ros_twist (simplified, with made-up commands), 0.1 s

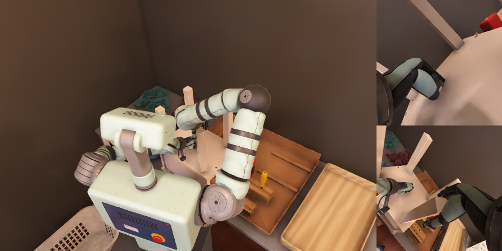R 375 -21 489, 0 -1 -100, 99 -15 0, 67, tips 13 -1 105, 18 79 106, 4 79 106. L 510 49 243, 36 -22 -91, -78 46 -42, 0, tips 18 -37 68, 14 -43 105, 5 -37 62. Base. Camera -427 -367 1373, 65 32 -69, 36 -93 -9

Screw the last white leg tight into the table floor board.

right_twist: {linear: {x: 0.000, y: -0.001, z: -0.004}, angular: {x: 0.03, y: -0.01, z: 1.99}}
right_gripper: {position: 0.068}
right_thumb: {thumb_x: 0.000, thumb_y: 0.000, thumb_z: 0.000}
right_index: {index_x: 0.000, index_y: 0.000, index_z: 0.000}
right_middle: {middle_x: 0.000, middle_y: 0.000, middle_z: 0.000}
left_twist: {linear: {x: 0.002, y: -0.003, z: -0.001}, angular: {x: 0.00, y: 0.00, z: 0.00}}
left_gripper: {position: 0.000}
left_thumb: {thumb_x: 0.000, thumb_y: 0.000, thumb_z: 0.000}
left_index: {index_x: 0.000, index_y: 0.000, index_z: 0.000}
left_middle: {middle_x: 0.000, middle_y: 0.000, middle_z: 0.000}
cmd_vel: {linear: {x: 0.000, y: 0.000}, angular: {z: 0.00}}
